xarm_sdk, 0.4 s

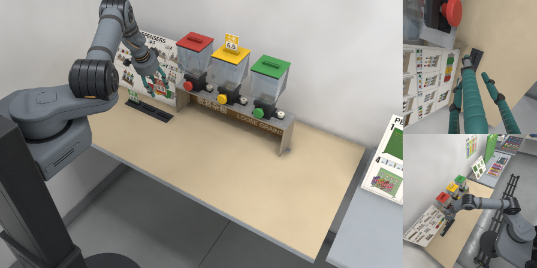R 669 119 184, 33 -2 -94, -47 -87 -15, 66. Base. Camera -329 -772 1164, 60 40 -69, 55 -84 -1
arm.set_servo_cartesian([668.6, 118.8, 184.0, -171.2, -17.5, -31.2])
arm.set_gripper_position(436)
base.move(0.0, 0.0, 0.0)

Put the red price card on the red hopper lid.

arm.set_servo_cartesian([668.0, 118.0, 282.4, -173.1, -18.0, -30.5])
arm.set_gripper_position(431)
